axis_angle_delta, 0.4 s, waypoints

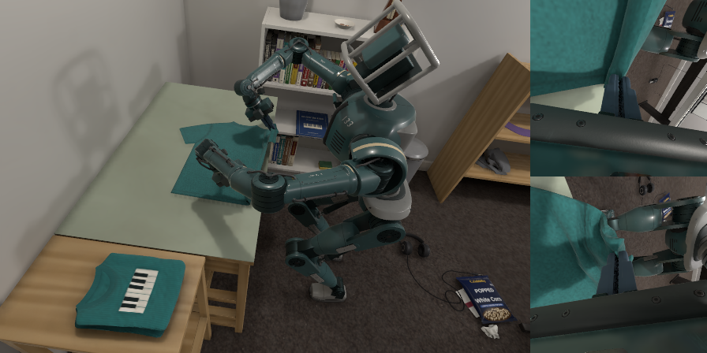R 359 -189 92, -62 1 -79, -79 -1 62, 3. L 410 159 52, -64 0 -77, -77 0 64, 4. Base. Camera 333 852 826, 2 -71 -71, -99 -12 9

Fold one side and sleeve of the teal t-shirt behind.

right position: 1.4 0.0 -0.4; rotation: -0.50 0.86 -0.01 0.5; gripper: 0.1
left position: 0.3 0.0 -0.1; rotation: 0.27 0.96 0.00 0.7; gripper: 0.2
base: 0.0 0.0 0.0
